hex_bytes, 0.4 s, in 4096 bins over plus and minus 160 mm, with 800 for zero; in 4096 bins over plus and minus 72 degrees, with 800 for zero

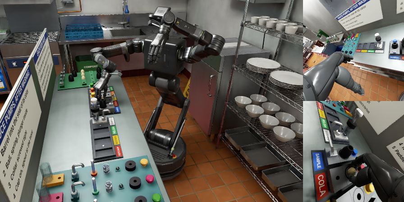R -316 749 1319, -4 100 -3, -51 -5 -86, 20, tips 15 31 124, 25 66 125, 6 66 125, -10 43 56, -22 42 51. L 29 430 1227, 0 100 0, 50 0 86, 96, tips 15 12 123, 21 -106 124, 4 -106 125, -13 -107 122, -28 -104 102. Base. Camera 1705, 1 50 87, 100 -2 0

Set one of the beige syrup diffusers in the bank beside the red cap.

7FC82B755800800800EB67DA68E88A8298C38348098C88498008008008008008008057E180B800800800000800800800800800800800800800800800800800800800800800800
